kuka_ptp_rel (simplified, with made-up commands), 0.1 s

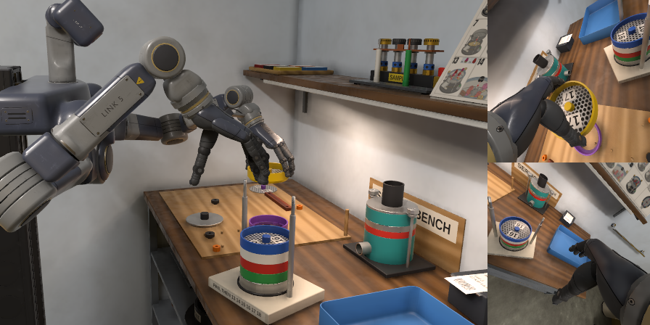R joints 103 97 -46 102 104 -94 7, 340 -430 355, 0 0 -100, 100 0 0, 96, tips 15 -12 123, 21 106 124, 4 106 125, -13 107 122, -28 104 102. L joints 29 83 -63 80 78 -78 -1, 572 68 227, 0 0 -100, -68 74 0, 96, tips 16 18 120, 21 -115 119, 4 -114 121, -13 -111 120, -28 -104 102. Torso joints 550. Base. Camera 152 -1256 589, 25 94 -24, 97 -25 2

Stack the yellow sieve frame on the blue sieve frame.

R: PTP_REL {A1 -0.05, A2 0.24, A3 0.17, A4 -0.21, A5 0.16, A6 -0.13, A7 0.03}
L: PTP_REL {A1 -2.22, A2 2.54, A3 -0.99, A4 0.40, A5 -0.30, A6 0.20, A7 5.30}
SET_torso({t1 -1.6})
